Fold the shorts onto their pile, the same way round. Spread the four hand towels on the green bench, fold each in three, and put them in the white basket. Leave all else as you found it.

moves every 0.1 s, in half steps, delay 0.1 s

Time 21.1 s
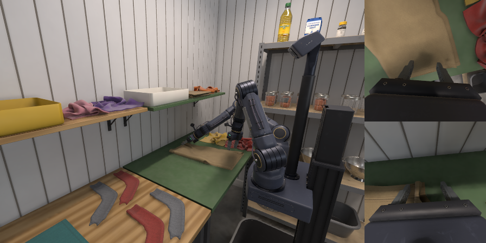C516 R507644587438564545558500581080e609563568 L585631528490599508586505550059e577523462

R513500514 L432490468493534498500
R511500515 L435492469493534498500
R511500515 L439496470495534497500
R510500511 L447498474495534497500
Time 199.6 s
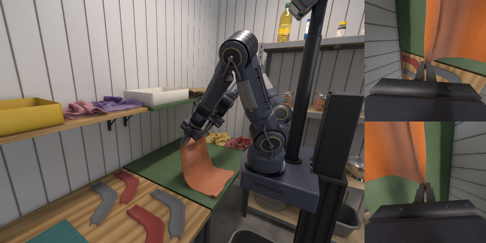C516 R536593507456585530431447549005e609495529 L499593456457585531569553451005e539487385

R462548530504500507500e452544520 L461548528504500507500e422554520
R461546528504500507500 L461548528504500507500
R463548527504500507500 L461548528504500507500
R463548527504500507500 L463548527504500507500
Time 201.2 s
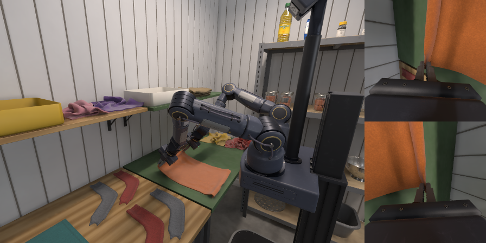C516 R502636531449578536436437545005e579533537 L465636480449578536564562455005e500534404

R470540523e485548501 L471540520
R480528515500500500500 L480526517499500498500
R492512507 L490512508
R499502503
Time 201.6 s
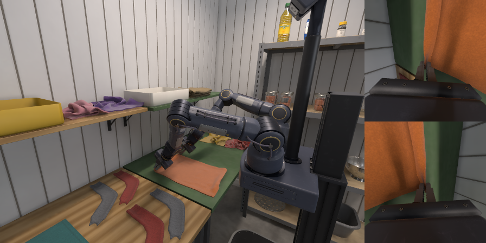C516 R496644536450579535436438546005e576542537 L459645484450579536564562454005e498541410

hold
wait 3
L504498499
hold
hold
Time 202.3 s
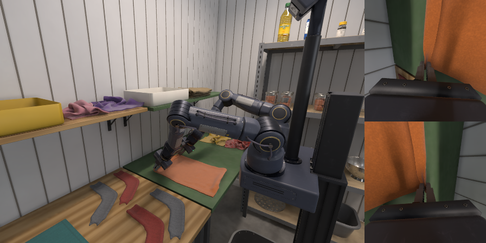C516 R495645536449579535436438545005e576543537 L458645485450579536564561454005e498542411

hold
R512488492 L512488492
R524476483 L524476483
R538462475 L536460475
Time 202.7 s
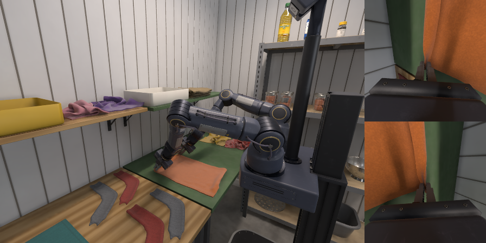C516 R497643535449579535436438545005e577540537 L460643483450579536564561454005e499540409

R547452469 L547450469
R550446466 L550444466501500502500
R549444464 L549446464
R549444464 L547444465
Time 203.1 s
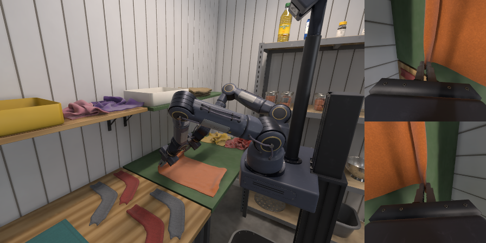C516 R506634529449578535436438545005e580532538 L469634477449578536564562455005e500532403

R548444467499502498500 L548444467
R549444469 L548442467
R548444467499500498500 L548442467497500499500
R548442467498500494500e533450493 L548442467496500495500
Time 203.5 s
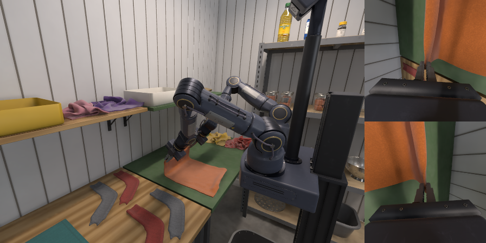C516 R515622522450579535436439546005e585521537 L478622470449578536564562455005e506521396

R548442467496500493500 L549442469496500493500
R549444469496500493500 L547442469494500494500
R546442468496500493500 L547442469494500494500
R546440468495500491500 L546440468496500493500
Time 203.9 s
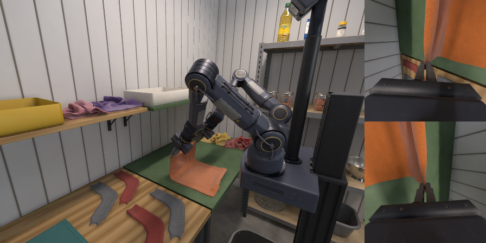C516 R525610515453582533433443547005e593510535 L488610463453582533566558452005e516506392

R546440468496500493500 L546440468496500493500
R546440468496500493500 L545440470496500493500
R545440470496502493500 L545440470496500493500
R545440470494502494500 L544440468496500493500
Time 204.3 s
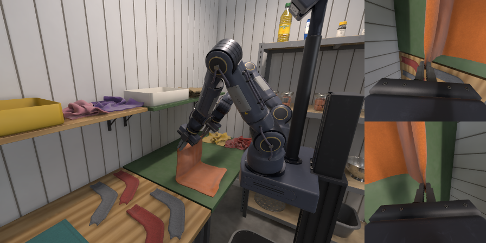C516 R534598509458585531430448549005e603499531 L497598457457585530569553451005e532492388

R546442468494500494500 L546440468494500494500
R544442468496500493500 L544440468494500494500
R546440468495500491500e553472488 L546442468495500491500
R546440468495500491500 L546442468495500491500
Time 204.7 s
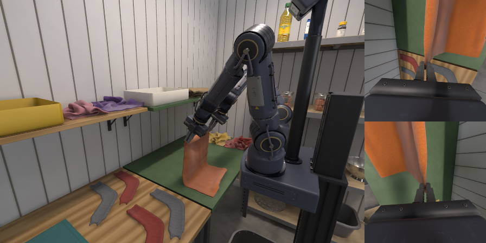C516 R543586502462588528428453551005e615491527 L506585450461588527572548449005e551483381

R547442469495500491500 L546442468492500490500
R547442469493500492500 L548442467492500490500
R546442468492500490500 L548442467492500490500
R546442468492500490500 L548440467492500490500
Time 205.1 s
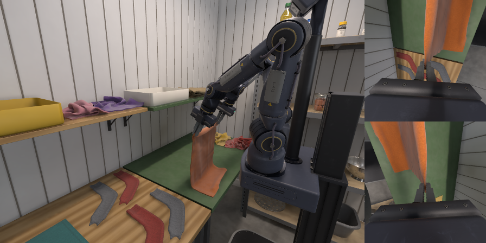C516 R553573495467591523426460553005e627485523 L516573443466591523575541447005e573479377

R548442467492500490500 L546440468492500488500
R550442466492500488500 L548442467494500487500
R549442464492500488500 L549442464492500488500e568516483
R548444467491500486500 L549444464489500487500
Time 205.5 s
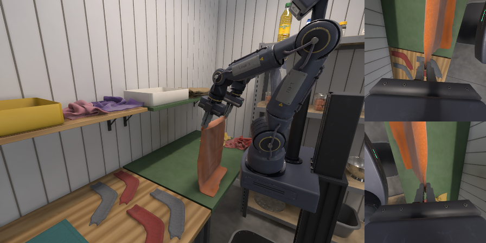C516 R563561488474595518423469555005e640482518 L526561437473595519577533446005e591480372

R548444467491500486500 L549442464489500485500
R549444464490500484500 L550442462489500485500
R553446463490502484500 L552446459489500485500
R556454460489502485500 L555454458488500483500
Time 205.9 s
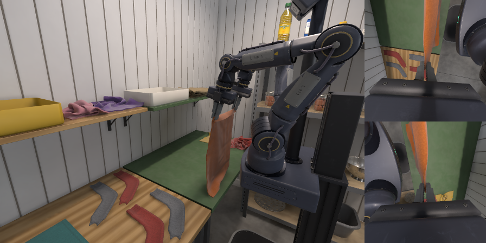C516 R574548480485598511420481557005e651480511 L538548428484598511580520443005e604485368

R557466462489500485500 L555464458488500483500e533516493
R548486467492500490500 L547484463490500489500e532516494
R536502475496500493500 L535502473e527514493
R519508487 L518506485
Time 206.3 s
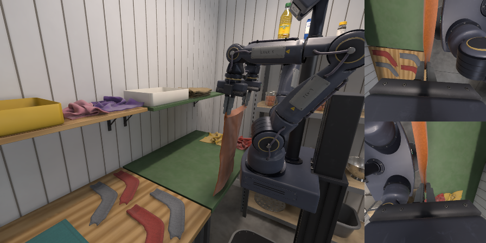C516 R584544474492599506419490558005e657480507 L547544422491599506581511442005e609488367

R505504496 L506502494
L499500498
L497500499499500498500
hold
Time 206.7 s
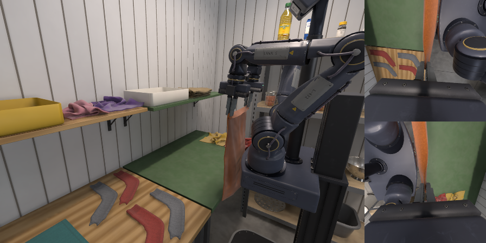C516 R585545472493600505419491558005e658480506 L548545421492600505581510442005e612489366

L500498500
hold
hold
hold
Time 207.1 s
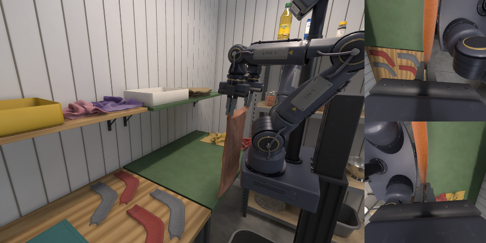C516 R585545472493600505419491558005e658480506 L548545421492600505581509442005e611489366

hold
hold
hold
hold
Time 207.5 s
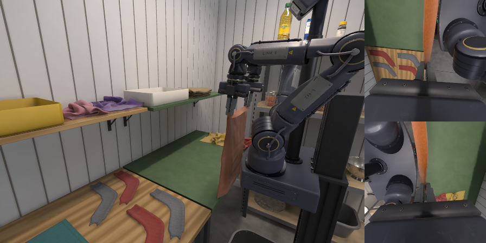C516 R585545472493600505419491558005e658480506 L548545421492600505581509442005e611489366

hold
hold
hold
hold
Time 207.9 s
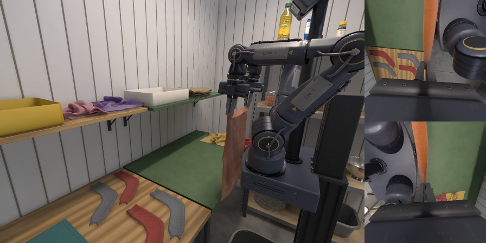C516 R585545472493600505419491558005e658480506 L548545421492600505581509442005e611489366

hold
hold
hold
hold
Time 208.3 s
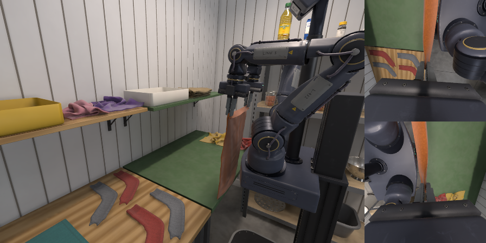C516 R585545472493600505419491558005e658480506 L548545421492600505581509442005e611489366

hold
hold
hold
hold
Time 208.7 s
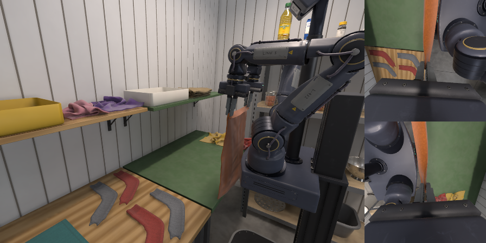C516 R585545472493600505419491558005e658480506 L548545421492600505581509442005e611489366

hold
hold
hold
hold
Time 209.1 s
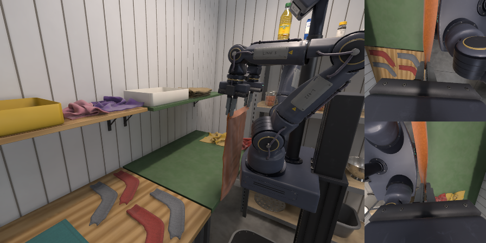C516 R585545472493600505419491558005e658480506 L548545421492600505581509442005e611489366

hold
hold
hold
hold
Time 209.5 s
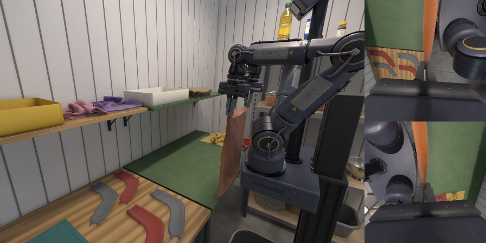C516 R585545472493600505419491558005e658480506 L548545421492600505581509442005e611489366

hold
hold
hold
hold
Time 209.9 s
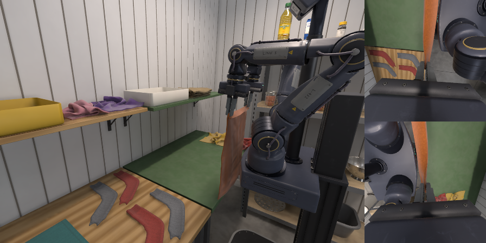C516 R585545472493600505419491558005e658480506 L548545421492600505581509442005e611489366

hold
hold
hold
hold
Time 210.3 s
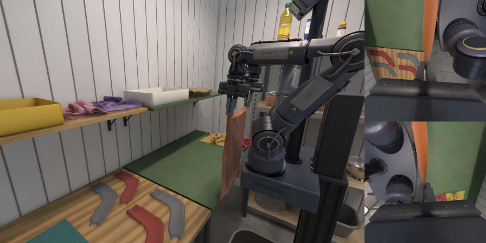C516 R585545472493600505419491558005e658480506 L548545421492600505581509442005e611489366

hold
hold
hold
hold
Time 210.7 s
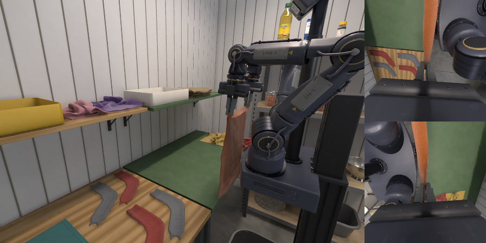C516 R585545472493600505419491558005e658480506 L548545421492600505581509442005e611489366

hold
R506500498 L505500496499498498500
R509500495499500496500 L509502495497498497500
R512504492496500495500 L512506492496500495500
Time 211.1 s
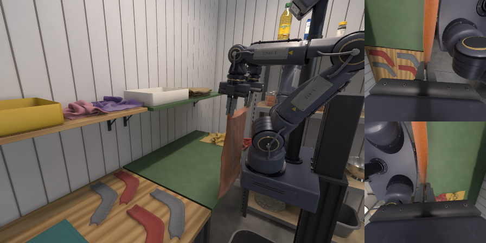C516 R586545472493600505419492558005e658480506 L549545420493600505581508443005e611489366

R512508492496500495500 L512510492496500493500
R509514495496500495500 L510516492496500495500
R506518498 L505520496497500497500
R503520501 L502520499
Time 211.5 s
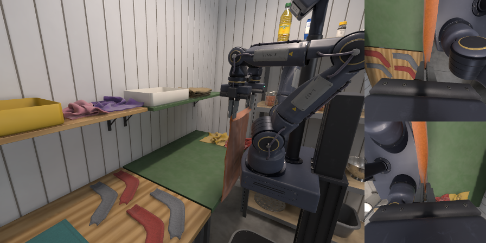C516 R588547471497600502419496558005e658480506 L551548419497600502582504442005e611489366

R500520500 L500520500
R500520500 L500520500
R500520500 L500520500
R500520500 L500520500
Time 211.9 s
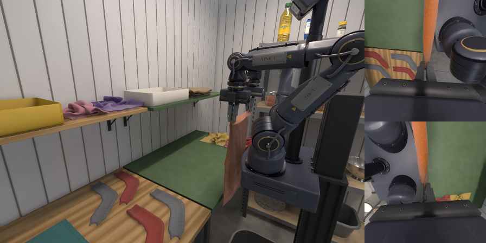C516 R588552471497600502419497558005e656480507 L551552419497600502582503442005e611489366

R500520500 L500520500
R500516500 L500516500
R502512499 L502512499
R502506499
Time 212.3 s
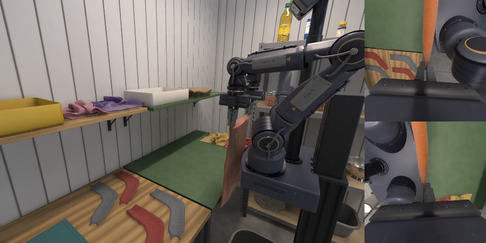C516 R588556471497600502419497558005e655480508 L551556419497600502582503442005e610488366

hold
hold
hold
hold
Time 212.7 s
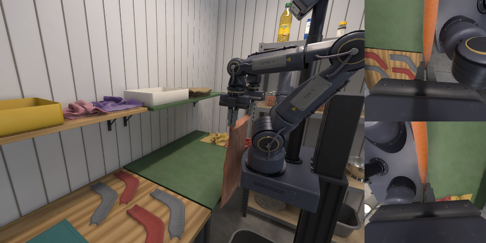C516 R588556471497600502419496558005e655480509 L551556419497600502582503442005e610489366

L500500500
R498500501 L498500501
hold
hold
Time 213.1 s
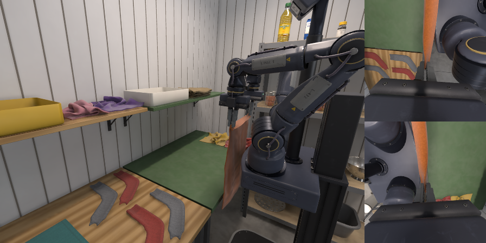C516 R588556471497600502419497558005e654480509 L551556419497600502582503442005e610488366

hold
R502498499
R500498500 L500500500
R488500508504500505500 L488500508503500503500
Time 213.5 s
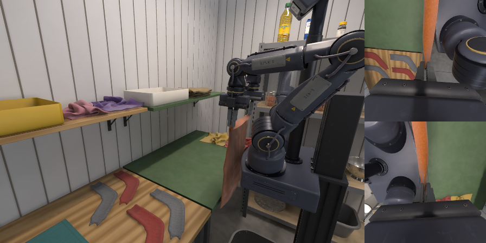C516 R587556471497600502419496558005e654480509 L551556419497600502582503442005e610488366

R475502519507500508500 L475502519507500508500e492494509
R458506531508500512500 L458506531509500514500e481486513
R446508541509500514500 L446508539510500516500e465480516
R438512546510500516500 L438510546511500513500e451476517
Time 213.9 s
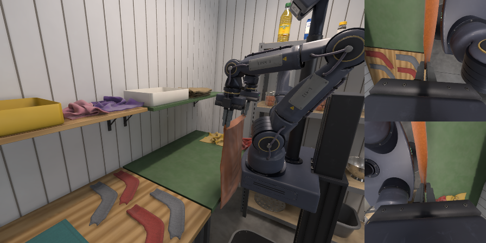C516 R581557475491599507419489558005e652480510 L544557423490599506581511443005e608487368

R437514545509500514500 L437512545511500513500
R439516544511500513500 L439516544511500513500
R441520543511500515500e455510530 L441522543510500516500
R444528540509500514500 L444528540509500514500
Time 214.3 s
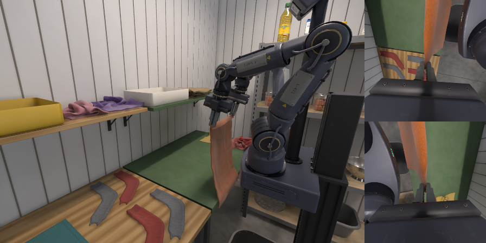C516 R568560485481597514421477556005e644481515 L531561433482597513580523444005e596482371

R448534539508500512500 L448532539509500514500
R449536536508500512500 L448536539508500512500
R449538536508500512500 L447540537508500512500
R451540536508500510500 L451540536508500510500
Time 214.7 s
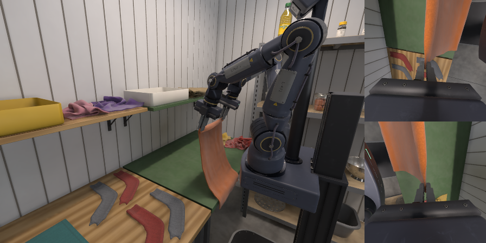C516 R557568493473595519423467555005e634483521 L520568441474595519577532445005e582479375

R451542536508500510500 L451542536508500510500
R453542535508500510500 L450542534508500510500
R453542535508500510500 L452542533508500510500
R453544535508500510500 L454544532508500512500
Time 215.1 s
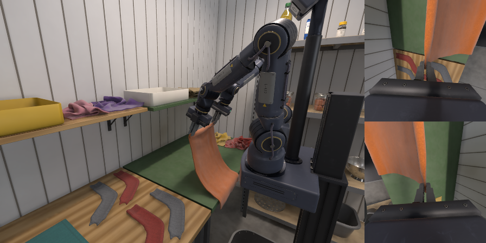C516 R545578501467591524426459553005e621488526 L508578449467591524575541447005e560480379

R455544534506500511500 L454544532506500513500
R456544532506500511500 L456546534506500511500
R458546531506500511500e451530519 L456546534505500509500
R458548531507500508500e449534519 L458548531507500508500
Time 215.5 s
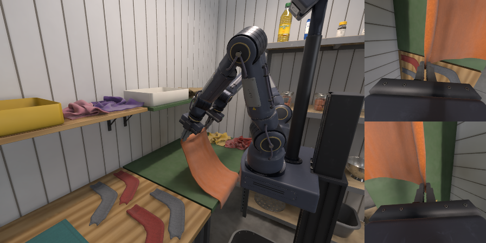C516 R535588508460588528429452551005e612493529 L498588456461588528571548449005e542486385

R460550531507500508500 L459548529505500509500
R461550528505500509500 L461550528505500509500e432540531
R463552527505500509500 L461552528505500509500
R463552529504500507500 L462552525505500509500
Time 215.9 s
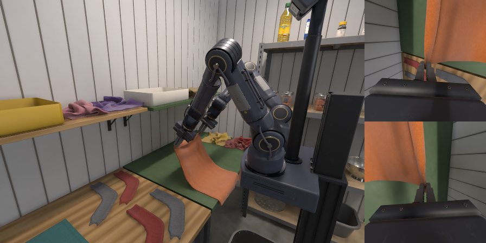C516 R527597514457585531431447549005e604499532 L490598462457585531569553451005e532491390

R463554527504500507500 L463552527505500509500
R465552529505500509500 L462552525505498509500
R465552527507500508500 L462552525506500506500
R463554527507500508500 L463554527507500508500
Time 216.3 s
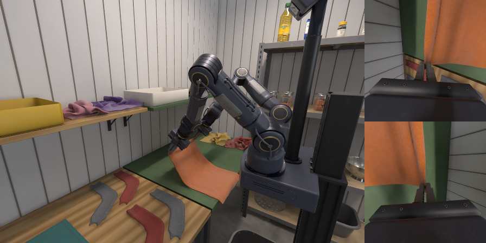C516 R519609520452581534434442547005e595507534 L482609468452581534566558453005e519502395

R463554527505500509500 L463554527505500509500
R465554529 L465554527
R465556529 L463554527
R465554527 L465554527
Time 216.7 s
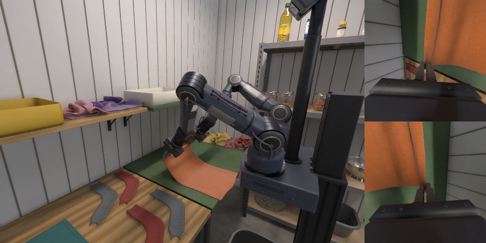C516 R510622526449578536436438546005e585521536 L473622474449578536564562455005e506519400

R467554526 L466554524
R467554526e475558508 L466552524
R467554526500500500500e474560505 L467554526
R465556527e475560502 L465556527500500500500
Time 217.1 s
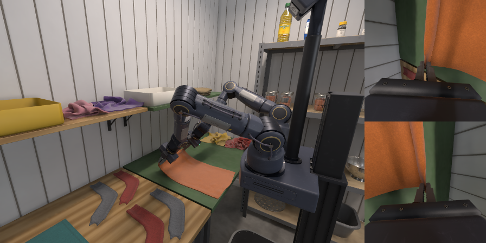C516 R502634531449578536436438545005e580532538 L465634480449578536564562455005e501530406

R467554526500500500500 L466554524
R473546520 L473544520
R482532515500500500500 L482532515500500500500
R492516507 L492516507
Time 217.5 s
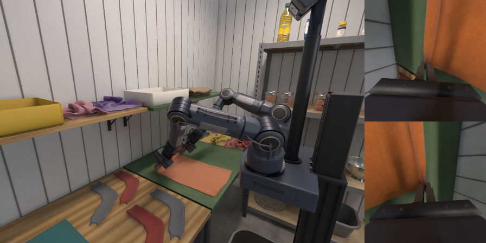C516 R496644536450579536436438546005e576542537 L459644484450579536564562454005e499540411

R499504503 L499506503
hold
hold
R500496500 L500494500
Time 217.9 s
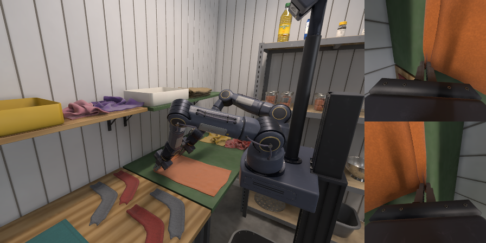C516 R495645536450579536436438546005e575542537 L458645484450579536564562454005e499541412

R499494503500500500517 L498492501500500500517
R499490503 L498490501
R499490503500500500531 L499488503500500500531
R499488503 L499486503
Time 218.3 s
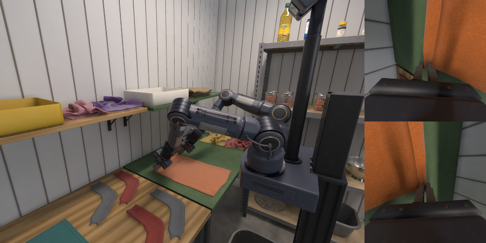C516 R495644537450579536436438546005e576542537 L458644485450579536564562454019e499540412

R499488503500500500536 L499486503500500500518
R499488503 L498488501
L499490503
R500494500
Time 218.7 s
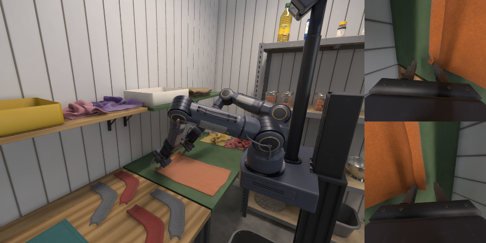C516 R494642537450579536436439546044e576540537 L457642485450579536564561454044e499538413

hold
hold
hold
hold
